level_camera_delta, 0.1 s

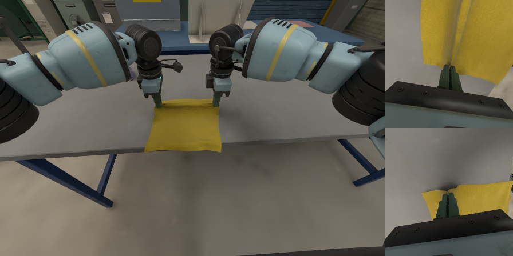R 89 327 423, 0 100 7, 6 7 -100, 3. L -126 325 414, -1 100 8, 5 8 -100, 3. Base. Head -3 48. Camera 373, 0 74 67, 100 0 0

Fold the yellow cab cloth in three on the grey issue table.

R500484482508500501502 L500486482508500500501 B500500500
